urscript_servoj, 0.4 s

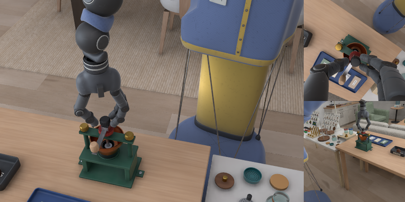R joints 130 31 -130 108 -63 27 34, 742 -191 221, -1 0 -100, -61 79 0, 29, tips 0 -27 176, 15 25 178, -15 25 177. Torso joints 581. Camera 1332 227 925, -68 -31 -67, -41 91 0
servoj([2.2718, 0.5354, -2.2730, 1.8923, -1.1041, 0.4657, 0.5962])
rq_move(206)
set_thumb([0.000, -0.027, 0.176])
set_index([0.015, 0.025, 0.178])
set_middle([-0.015, 0.025, 0.177])
set_torso([0.581])

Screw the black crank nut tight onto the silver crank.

servoj([2.3215, 0.4952, -2.3588, 1.8990, -1.0121, 0.4945, -0.1696])
set_index([0.015, 0.024, 0.178])
set_middle([-0.015, 0.026, 0.177])
